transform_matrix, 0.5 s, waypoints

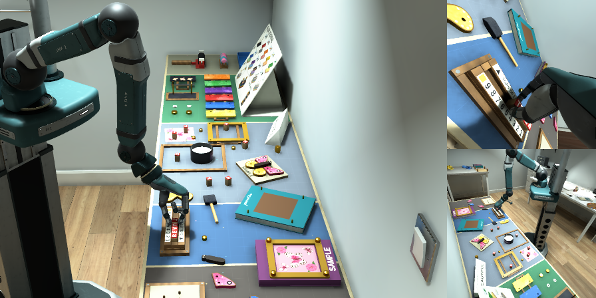R 485 101 51, 23 -28 -93, 77 64 -1, 6, tips 15 30 125, 16 59 125, 6 43 71. Base. Camera 1319 -933 1017, -48 73 -48, 83 55 1
matrix: -0.602 0.765 0.230 0.485 0.711 0.644 -0.282 0.101 -0.363 -0.006 -0.932 0.051; gripper: 0.006; thumb: 0.015 0.030 0.125; index: 0.016 0.059 0.125; middle: 0.006 0.043 0.071
base: 0.000 0.000 0.000

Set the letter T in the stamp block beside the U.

matrix: -0.601 0.766 0.230 0.487 0.712 0.643 -0.283 0.100 -0.365 -0.007 -0.931 0.049; gripper: 0.003; thumb: 0.015 0.032 0.124; index: 0.016 0.058 0.125
